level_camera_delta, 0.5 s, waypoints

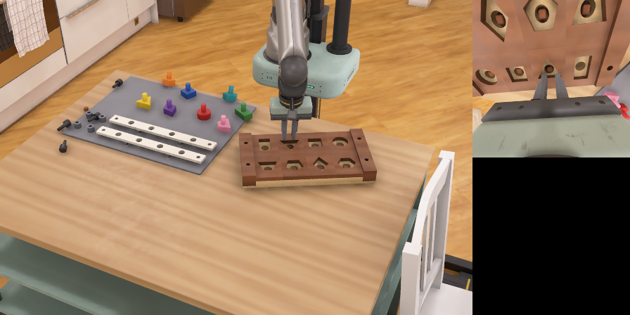R 134 1032 1475, -1 99 13, -100 0 -4, 15. Camera 1098, -1 60 80, 100 1 0

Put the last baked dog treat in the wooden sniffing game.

R416480532498525501500
